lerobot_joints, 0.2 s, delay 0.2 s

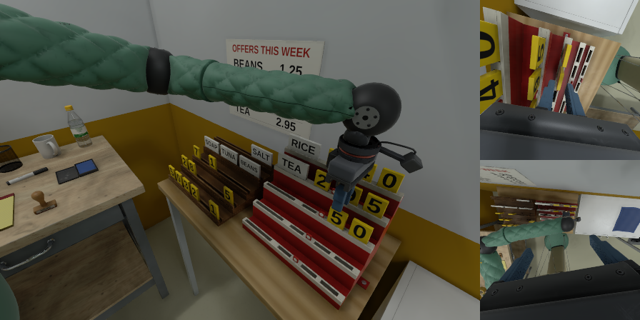R joints 136 48 -108 108 -57 98 -123, 654 -230 678, 0 0 -100, 0 -100 0, 110. L joints 74 4 -93 97 73 -88 -14, 611 -259 141, 0 0 -100, -95 30 0, 22. Torso joints 890. Camera 199 -256 474, 72 45 -53, 51 -86 -3
{"right_j1.pos": 136.1, "right_j2.pos": 48.2, "right_j3.pos": -108.0, "right_j4.pos": 108.2, "right_j5.pos": -56.8, "right_j6.pos": 97.5, "right_j7.pos": -122.6, "right_grip.pos": 100, "left_j1.pos": 74.0, "left_j2.pos": 4.1, "left_j3.pos": -92.9, "left_j4.pos": 96.5, "left_j5.pos": 73.1, "left_j6.pos": -87.9, "left_j7.pos": -14.3, "left_grip.pos": 20, "t1.pos": 890.2}

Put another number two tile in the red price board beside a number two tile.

{"right_j1.pos": 136.1, "right_j2.pos": 48.1, "right_j3.pos": -108.0, "right_j4.pos": 108.2, "right_j5.pos": -56.8, "right_j6.pos": 97.6, "right_j7.pos": -122.5, "right_grip.pos": 100, "left_j1.pos": 75.8, "left_j2.pos": 11.8, "left_j3.pos": -92.2, "left_j4.pos": 102.9, "left_j5.pos": 74.7, "left_j6.pos": -88.2, "left_j7.pos": -15.8, "left_grip.pos": 20, "t1.pos": 889.9}
